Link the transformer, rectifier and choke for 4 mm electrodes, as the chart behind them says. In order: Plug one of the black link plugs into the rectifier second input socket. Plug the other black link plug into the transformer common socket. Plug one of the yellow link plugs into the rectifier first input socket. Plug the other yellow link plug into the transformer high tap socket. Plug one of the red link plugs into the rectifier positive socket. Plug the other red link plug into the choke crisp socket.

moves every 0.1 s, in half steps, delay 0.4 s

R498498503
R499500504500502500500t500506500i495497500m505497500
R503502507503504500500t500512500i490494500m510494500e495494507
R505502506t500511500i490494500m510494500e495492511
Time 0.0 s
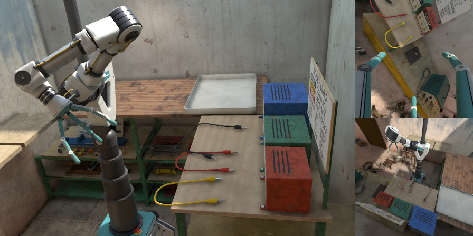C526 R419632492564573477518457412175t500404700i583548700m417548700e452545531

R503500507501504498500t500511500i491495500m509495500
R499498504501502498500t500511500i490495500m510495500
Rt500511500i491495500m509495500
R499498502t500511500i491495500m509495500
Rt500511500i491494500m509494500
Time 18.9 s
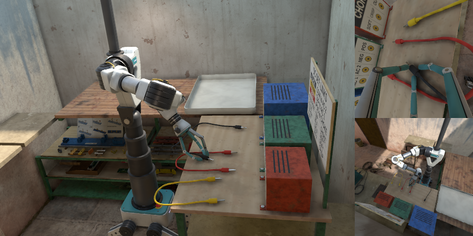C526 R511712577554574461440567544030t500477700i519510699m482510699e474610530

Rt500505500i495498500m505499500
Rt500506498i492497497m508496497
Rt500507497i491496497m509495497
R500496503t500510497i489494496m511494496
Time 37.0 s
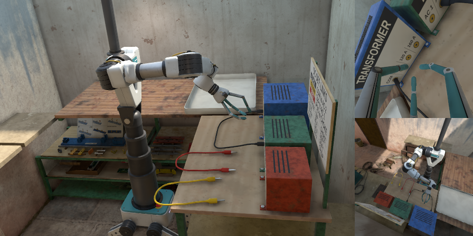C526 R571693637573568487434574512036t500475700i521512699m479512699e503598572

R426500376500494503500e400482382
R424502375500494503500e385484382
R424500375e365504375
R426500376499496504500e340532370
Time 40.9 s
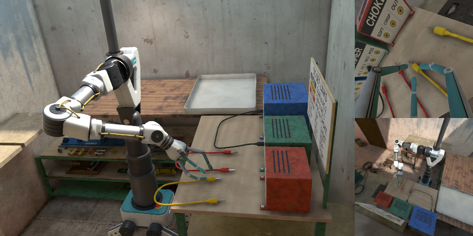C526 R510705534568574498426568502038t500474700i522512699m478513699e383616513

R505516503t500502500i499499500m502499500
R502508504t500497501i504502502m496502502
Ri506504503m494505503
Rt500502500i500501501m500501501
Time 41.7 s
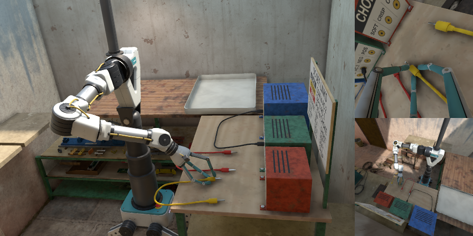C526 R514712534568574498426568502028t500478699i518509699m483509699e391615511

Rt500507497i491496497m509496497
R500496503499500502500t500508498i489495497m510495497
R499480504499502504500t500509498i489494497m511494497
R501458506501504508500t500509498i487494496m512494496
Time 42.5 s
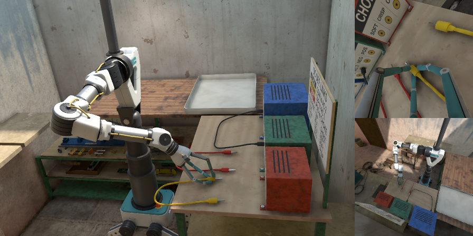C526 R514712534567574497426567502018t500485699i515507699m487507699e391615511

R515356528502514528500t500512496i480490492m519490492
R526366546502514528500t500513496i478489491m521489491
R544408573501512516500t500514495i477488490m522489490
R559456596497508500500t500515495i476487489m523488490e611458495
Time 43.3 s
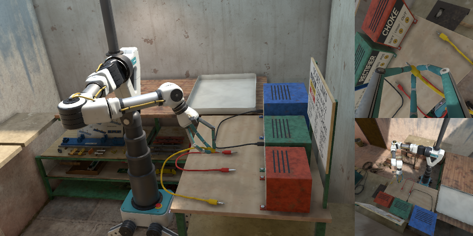C526 R518677540547588493413548514017t500486698i514507699m487506699e403609509

R574546621496502482500t500519493i469484485m530485486e651492536
R573546622497502480500t500520493i467483484m531485485e653502547
R573544622497502480500e650510557
R572546620498502482500
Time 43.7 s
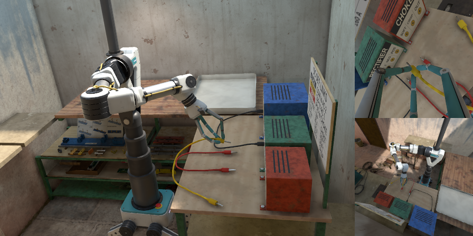C526 R530679557553584489417554515016t500487698i514507699m487506699e424603510

R574546616498502482500t500517494i469485486
R576548608498502482500i470486486m530486486e623542579
R572552585497502483500t500516494
R569552559497502483500
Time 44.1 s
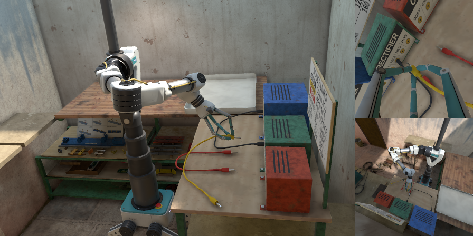C526 R545687578562577487424564515015t500488698i514507699m488506699e457603519

R560550533498502486500
R550542513498500489500i468486485
R534528504
hold
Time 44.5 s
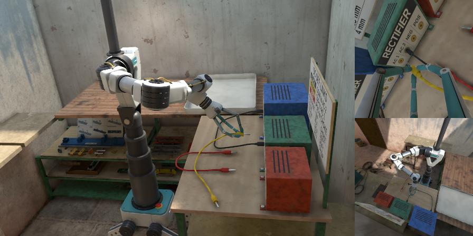C526 R559695594569571485431571514015t500488698i514507699m488507699e475610531

hold
Ri468487485m530487486
R499498502
hold
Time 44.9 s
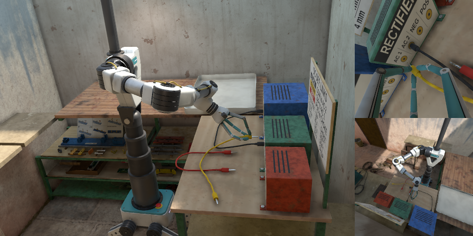C526 R566701596573567484435574514015t500488698i514507699m488507699e479615535

hold
R499498502
hold
hold
R497498500i467488486m531487486
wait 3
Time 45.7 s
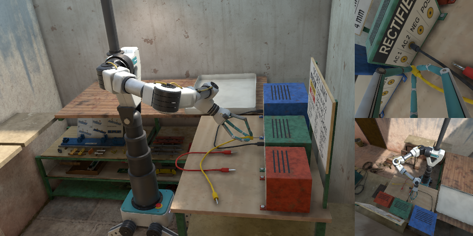C526 R567702596573566484435575514015t500488698i514507699m488507699e479616535

Rt500515495i467488485
hold
R503496502500502500500
R512496501500504500500t500514495m530489486
R519496501
R522496501500506500500e512494511
R520496499i467489485m531488486e509496509
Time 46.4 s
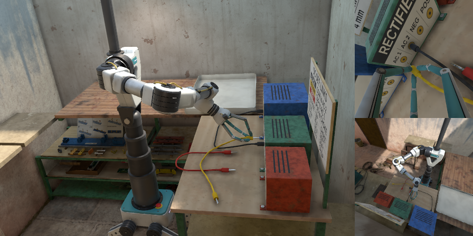C526 R567702596573566484435575514015t500488697i514508699m488507699e479616535

R518494498
R517496500
R518496498
R521496498t501513496
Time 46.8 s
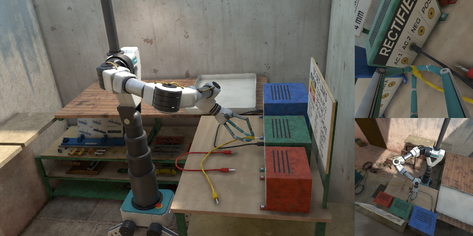C526 R570702595573567482435575515015t500488697i514508699m488508699e480616536

R525496496
R530496496t501518493i459484478m538484481
R532494496t501519492i457483477m539483479
R536494494t501518493m540482479
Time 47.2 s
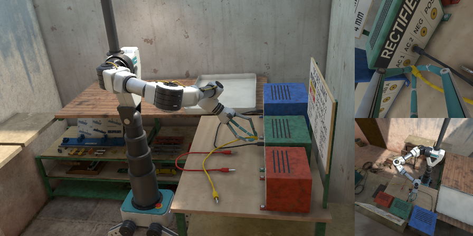C526 R573702594572566482435575516015t500488697i514508699m488507699e481615537

R539494493i459483479m538483481e509494509
R540492492500500497500t501516495m539482480
R543494491t500520491i464476481m535476481
R536496494i463476481
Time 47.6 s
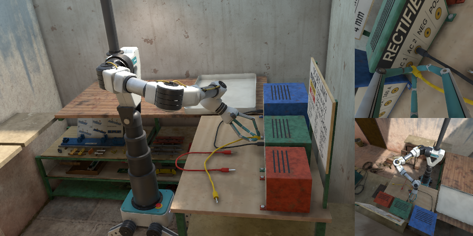C526 R577702594572567482435575516014t500490697i514508699m488508699e482615538

Rt500518492
R520498497
R504500501
R496502502
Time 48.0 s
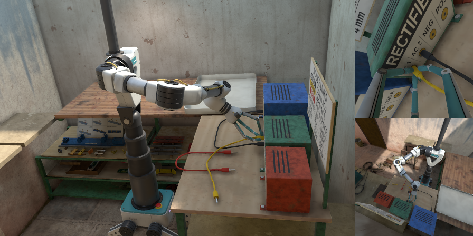C526 R581701593572567482435574516014t500494695i514511699m488511699e483615539

R493502503
R493500503
Rt500521491i464479482m535479482
hold
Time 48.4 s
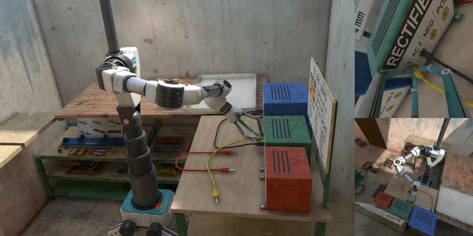C526 R581701593572567482435574516014t500494695i514511699m488511699e483615539

hold
Rt500517493i472486488m527485488
Rt500506498i490495497m509495497
Rt500499500i501500500m499500500
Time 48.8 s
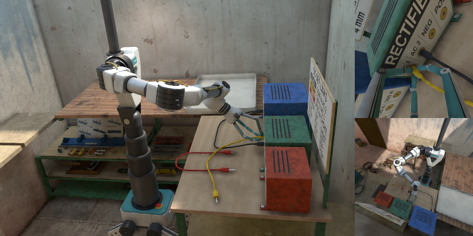C526 R580702593573566482436575516013t500492696i514508699m488508698e483615539

Rt500498500i501500500m499500500
Rt500498500i501500500m499501500
hold
R496496502t500498500i502501500m499501500
R485484507500508500500t500491502i505503500m493503500
R470468508500516500500t500490502
R451454500502526501500t500491502e503478502
R437450482502536501500
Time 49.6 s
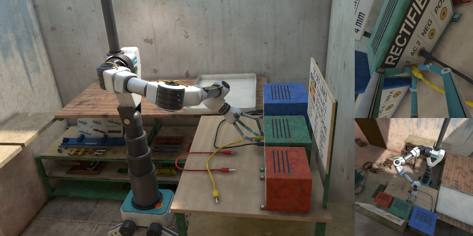C526 R580701593573566482436575516020t500489696i517510699m485510699e483615539

R429462452502542501500t500497501
R425480422500546503500
R424494402502548504500
R424500392502548504500e457504460
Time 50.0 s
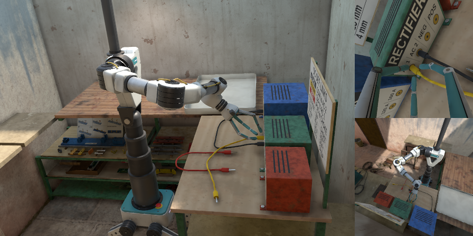C526 R574696592570567474438575524036t500477699i521512700m479513699e483613539

R425502391503548502500e454502460
R425502391502548501500e453500459
R425502391502550501500e452504461
R427502389500550503500e448502459
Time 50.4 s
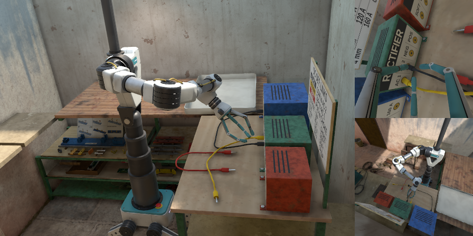C526 R561694577560568458446573541037t500475699i522512700m478513699e478613534

R427502389502550504500
R427504389502548504500
R427504389503548502500
R428504388502548501500
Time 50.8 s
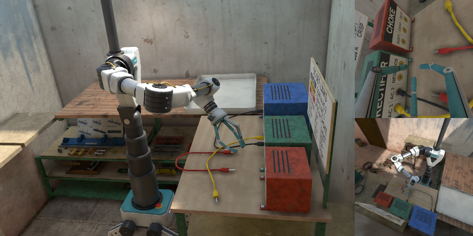C526 R549695560548569446457572554037t500475699i522512700m478513699e472613529

R429506389502548501500e440504467
R431512390502548501500e444504472
R435524398502548504500e453506476
R441536407502546504500
